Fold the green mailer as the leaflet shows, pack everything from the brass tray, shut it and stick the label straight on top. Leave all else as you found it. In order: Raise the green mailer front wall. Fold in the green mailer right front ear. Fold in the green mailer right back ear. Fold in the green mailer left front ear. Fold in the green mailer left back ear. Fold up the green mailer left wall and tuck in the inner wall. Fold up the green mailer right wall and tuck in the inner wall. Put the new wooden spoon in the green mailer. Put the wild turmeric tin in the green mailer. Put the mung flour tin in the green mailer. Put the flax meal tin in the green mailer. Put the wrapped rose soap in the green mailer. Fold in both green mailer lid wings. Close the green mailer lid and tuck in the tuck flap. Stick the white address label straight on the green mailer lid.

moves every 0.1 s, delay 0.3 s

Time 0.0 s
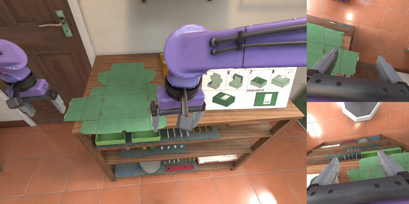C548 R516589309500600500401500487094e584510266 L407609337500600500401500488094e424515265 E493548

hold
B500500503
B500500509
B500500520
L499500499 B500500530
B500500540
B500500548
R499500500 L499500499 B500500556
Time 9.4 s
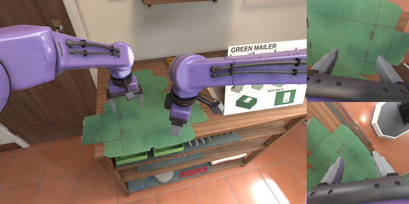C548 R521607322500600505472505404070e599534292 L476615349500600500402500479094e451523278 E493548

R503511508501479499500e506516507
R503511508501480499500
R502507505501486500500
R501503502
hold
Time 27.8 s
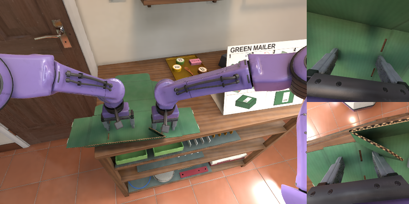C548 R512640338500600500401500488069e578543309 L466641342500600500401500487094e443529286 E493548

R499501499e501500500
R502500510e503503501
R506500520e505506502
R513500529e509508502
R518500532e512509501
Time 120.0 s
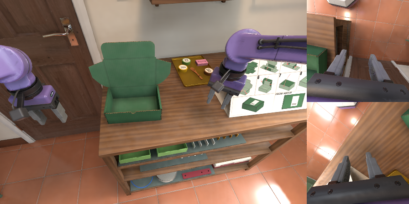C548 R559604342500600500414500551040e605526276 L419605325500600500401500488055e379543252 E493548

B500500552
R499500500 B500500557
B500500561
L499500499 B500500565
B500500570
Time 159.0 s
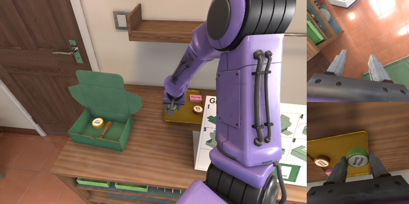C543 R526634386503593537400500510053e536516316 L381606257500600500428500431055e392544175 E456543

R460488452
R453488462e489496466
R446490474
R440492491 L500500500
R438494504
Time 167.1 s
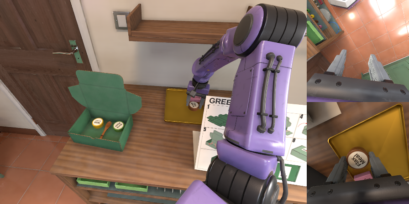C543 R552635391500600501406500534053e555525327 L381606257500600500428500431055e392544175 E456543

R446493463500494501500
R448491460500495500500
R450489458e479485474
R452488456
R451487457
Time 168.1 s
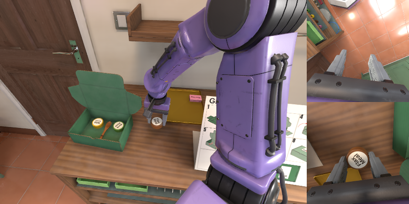C543 R503628357501600501402501522053e531512306 L381607257500600500428500431055e392544174 E456543

R433498505
R433497505
R433497505
R433497505
R433498505
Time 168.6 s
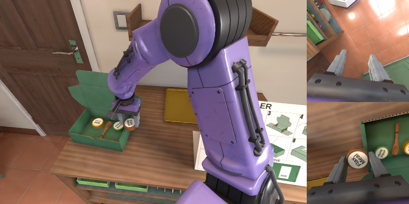C543 R474626354501600500402501522053e515516305 L381607257500600500427500431055e392544174 E456543

R433498505
R436502505
R447519504
R462537503
R479550502
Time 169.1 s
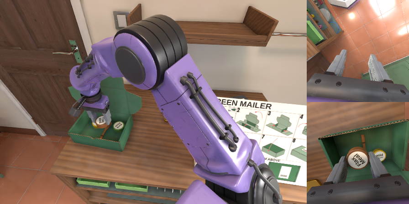C543 R444625357501600500402501522053e499528309 L381607257500600500428500431055e392544174 E456543

R491551502
R498543501
R500531501
R501517500
R500507500
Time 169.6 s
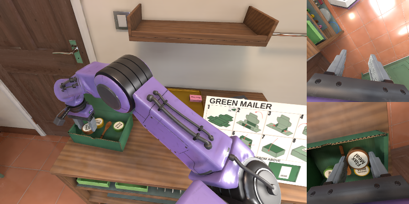C543 R428640358501600500402501522053e488546313 L381607257500600500427500431055e392544174 E456543

hold
hold
hold
R500499500500500500515
R500496500500500500512
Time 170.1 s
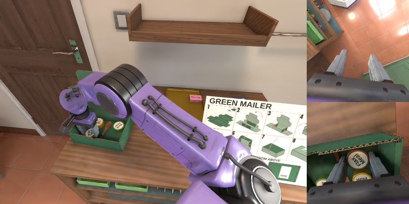C543 R428649358500600500402500522053e486550315 L381607257500600500428500431055e392544174 E456543

R501483500
R501467500
R501450500
R505443499
R520450499500500500500
R538464498
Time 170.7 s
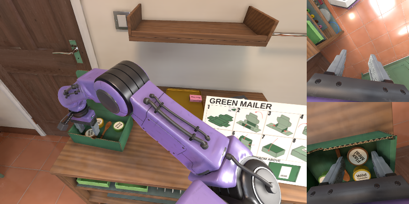C543 R428643358500600500402500522065e487547314 L381607257500600500427500431055e392544174 E456543

R553482497501500500500
R561494496501500499500
R565501495502500499500
R565503495e534472492
R565504495502500499500e535475492
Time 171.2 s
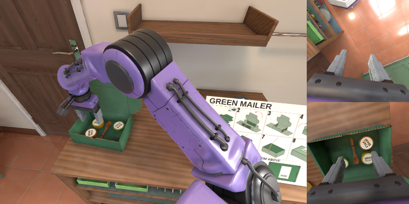C543 R439624357499600501402499522065e497530309 L381607257500600500427500431055e392544174 E456543

R565504495
R566504495501500498500
R566504495501500498500
R565504497502500498500
R564505501502500499500
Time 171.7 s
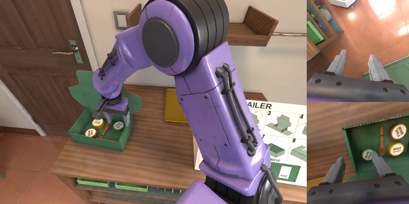C543 R466625355500600504402499521065e513517304 L381607257500600500427500431055e392544174 E456543

R562507510502500499500
R559510519
R554512531502500499500
R548514540
R545514546502500498500
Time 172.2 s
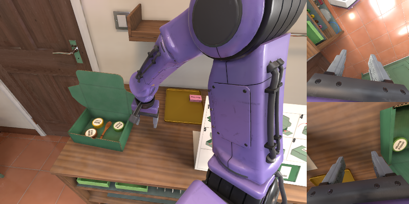C543 R498627355501600507402499521065e527511302 L381607257500600500427500431055e392544175 E456543

R543513548502500498500
R544511548503499498500
R544510548504498499500e524517529
R544508548504498499500e527518527
R545508547504498499500
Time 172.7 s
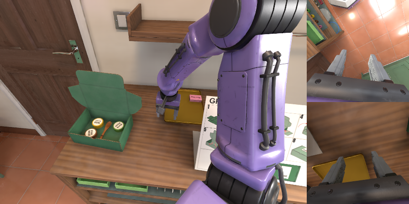C543 R519632372502600509402500521065e536515314 L381607257500600500428500431055e392544174 E456543

R545508548503498499500
R544508548504498499500
R544508548504498499500
R544508547504498499500
R544508546503497499500
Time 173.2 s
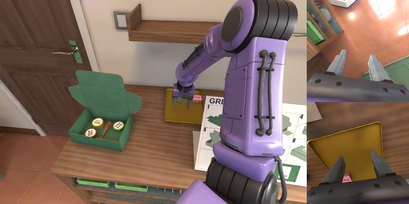C543 R539636393502599514402499518065e548524326 L381607257500600500427500431055e392544174 E456543

R541507544503498499500
R535506537503498499500
R527505528503499499500
R516502517
hold
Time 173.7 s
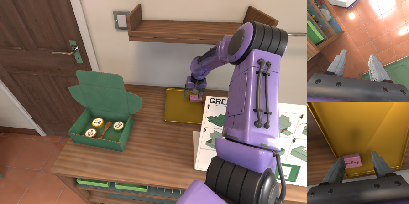C543 R558640415502598518401499514065e559537336 L381607257500600500427500431055e392544174 E456543

R502500502
hold
hold
hold
hold
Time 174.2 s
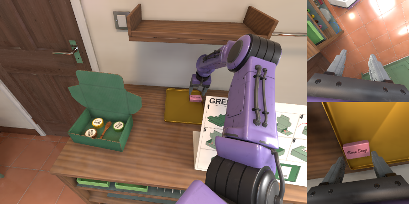C543 R565641422502598521401500513065e562543339 L381607257500600500428500431055e392544174 E456543

R500508498500500500528
R500515497
R500520498
R501518500
R501511500
R500505499
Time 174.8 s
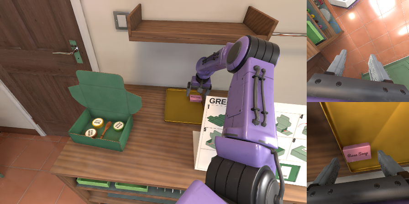C543 R565645422502598521401500513093e562544340 L381607257500600500427500431055e392544174 E456543

hold
hold
hold
R500500500500500500460
R500500500500500500460
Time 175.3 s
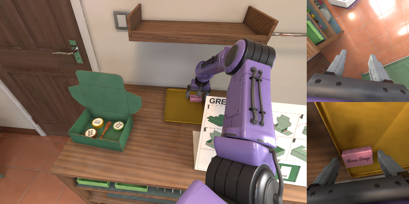C543 R566649421502598521401500513093e562547341 L381607257500600500428500431055e392544174 E456543

R500499500500500500460
R500499500500500500460
R500499500500500500490
R500500500500501500490
R500500500500500500490
hold
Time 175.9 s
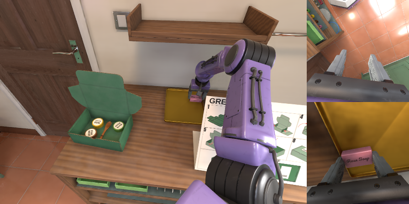C543 R566648421502598520401500513069e562547341 L381607257500600500427500431055e392544174 E456543

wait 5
R500499499
hold
hold
hold
R496485496e501488493
R490472490500501500500e498476487
R477470476e490464481
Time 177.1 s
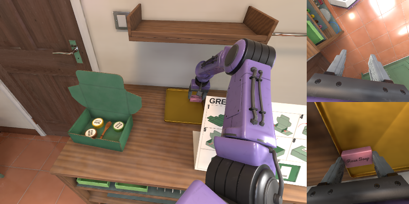C543 R566648421502598520401500513069e562547341 L381607257500600500428500431055e392544174 E456543

R465480462500502500500e480461479
R458489453500503500500e473462477
R457492451e470465476
R456493451499502500500e469469475
R457492450499502500500e469472474
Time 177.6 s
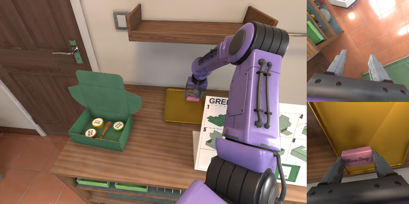C543 R556639412503598521401500515069e559536335 L381607257500600500428500431055e392544174 E456543

R456493450499503500500e468475473
R455492450499503500500
R455492451 L500500500
R455491451499502500500 L500500500
R455490451
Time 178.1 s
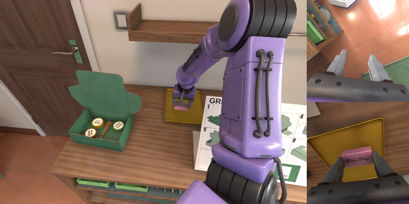C543 R538636392504598521402500518069e544521323 L381606257500600500428500431055e392544174 E456543

R456489450
R456488451
R455488453
R451488460
R445489468
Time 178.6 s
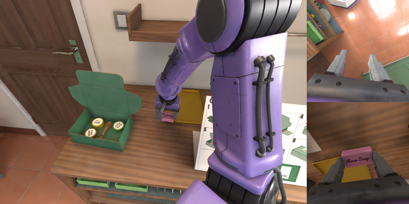C543 R516631368505598521402500521069e529513307 L381606257500600500428500431055e392544174 E456543

R439492480499500501500
R435494490e474509494
R433496497e472512501
R433496500e471515505
R433497501e474516511
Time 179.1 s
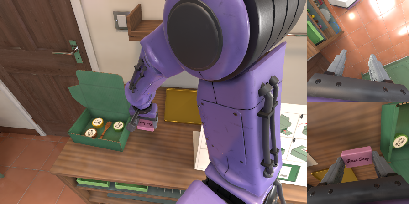C543 R492626353505598521402500522069e518511291 L381606257500600500428500431055e392544175 E456543

R435501501e477518518
R447517501e476522523
R462536501e475526525
R479549501e476527525
R491551500e479526520
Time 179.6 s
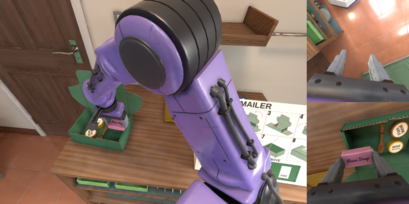C543 R462625353505598520402501522069e506517294 L381606257500600500427500431055e392544174 E456543

R498543500e483522514
R501532499
R501518499
hold
R500501500
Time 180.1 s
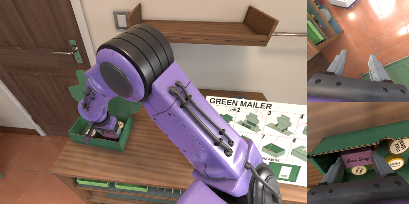C543 R454645354505598520402500522069e495529304 L381606257500600500427500431055e392544174 E456543

hold
hold
R500500500500500500514
R500497500500500500512
R501484500
R501468500
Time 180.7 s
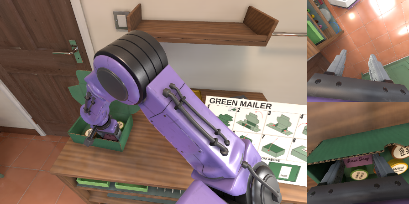C543 R454648354504598520402500521069e493531305 L381606257500600500428500431055e392544174 E456543

R501453500
R502446499
R506449500499497499500
R511457500498492499500
R514470500497487499500
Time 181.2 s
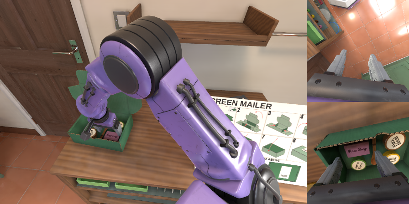C543 R454636354504598521402499521081e498526302 L381606257500600500427500431055e392544174 E456543

R516479501496483499500
R517485501495481498500
R519487501495480498500e532492516
R519488500495480498500e533493516
R520488500496480499500
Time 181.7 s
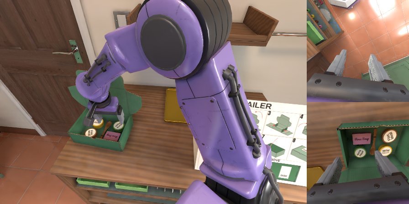C543 R460620354502598518400501504081e511517301 L381606257500600500427500431055e392544174 E456543

R520488500496480498500
R521488500496479498500
R520488500496479498500
R520488500495480499500
R520488500495480498500
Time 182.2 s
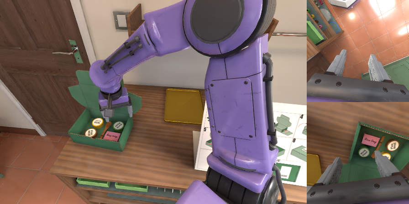C543 R468614354499599511404502472081e525514307 L381606257500600500427500431055e392544174 E456543

R521488500495480498500
R520488500496480498500
R519490500496482499500
R513493500497488499500
hold
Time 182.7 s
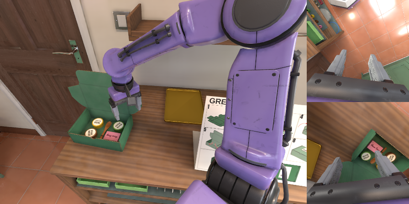C543 R478608354499600503419501442081e540514312 L381606257500600500427500431055e392544174 E456543

hold
hold
hold
R500496500e501498502 L500496500e500497500
R500490501e502492502 L500490500e500491500
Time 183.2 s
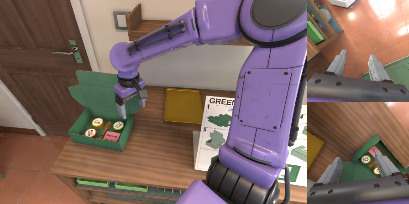C543 R482606354500600500428499431081e547515314 L381606257500600500428500431055e392544174 E456543

R500482501e501483501 L500482500e500483500
R500476500e500477499 L500476500e500477500
R500470499e501474498 L500470500e501473500
R500470499e502474498 L500470499e501473500
R500472500e501475499 L500472500e501474500
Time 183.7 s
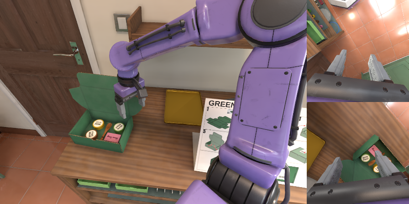C543 R482606354500600500428500431081e547516314 L381606257500600500427500431055e392545174 E456543

R500476500e500476500 L500476500e500476500
R500477501e500476500 L500476500e500476500
R500477500e500476500 L500477500e500476500
R500477500e500476500 L500477500e500476500
R500477500e500476500 L500478500e500477500
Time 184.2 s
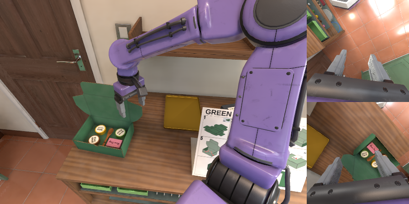C543 R482604354500600500428500431081e547516314 L381604257500600500428500431055e392544174 E456543

R500477500e500476500 L500477500e500477500
R500477500e500476500 L500477500e500477500
R500476500e500476500 L500476500e500476500
R500479500e500476501 L500479500e499477500
R500484500e499479502 L500484500e499481500
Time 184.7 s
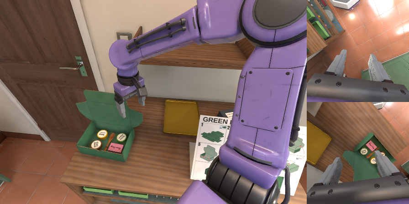C543 R482604354500600500428500431081e547516314 L381605257500600500427500431055e392544174 E456543

Re499488502
hold
hold
hold
hold
